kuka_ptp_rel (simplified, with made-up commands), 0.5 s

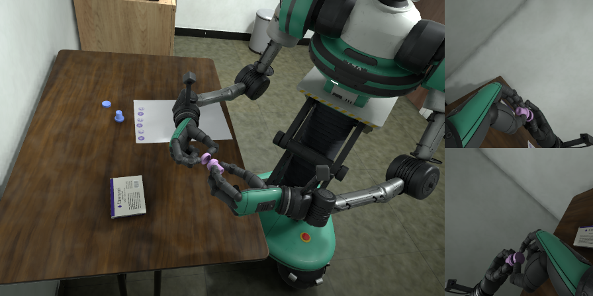R joints 12 12 7 100 89 -50 19, 557 -143 166, 16 99 0, 99 -16 0, 12, tips 17 28 106, 17 66 107, 6 45 63, -10 43 56, -22 42 51. L joints 35 11 -33 83 97 -33 18, 565 -105 170, -16 -99 -1, -99 16 1, 10, tips 15 -33 124, 23 -58 125, 6 -59 125, -10 -43 56, -22 -42 51. Torso joints 216. Camera 965 86 655, -65 -32 -69, -57 81 16

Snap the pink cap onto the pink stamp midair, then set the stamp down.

R: PTP_REL {A1 0.09, A2 0.32, A3 -0.58, A4 0.56, A5 -1.31, A6 0.36, A7 1.38}
R: GRIP(0.0)
L: PTP_REL {A1 1.57, A2 1.81, A3 -3.37, A4 0.19, A5 2.23, A6 2.70, A7 0.05}
L: GRIP(0.0)
